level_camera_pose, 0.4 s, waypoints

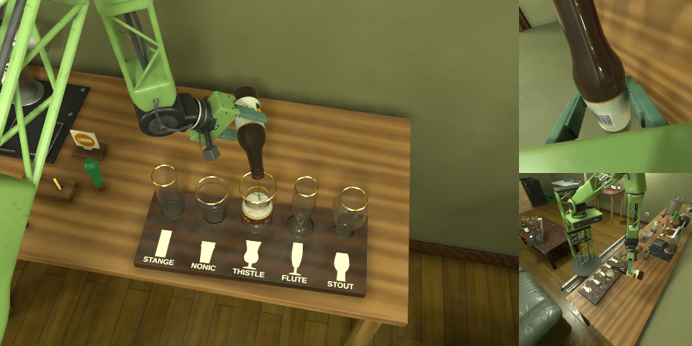R -1 874 705, 74 61 29, -61 79 -12, 60. Camera 1049, 1 83 56, 100 -1 0
R500719426574561529439579488060

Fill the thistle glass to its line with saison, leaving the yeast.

R500718426574561529439579489049
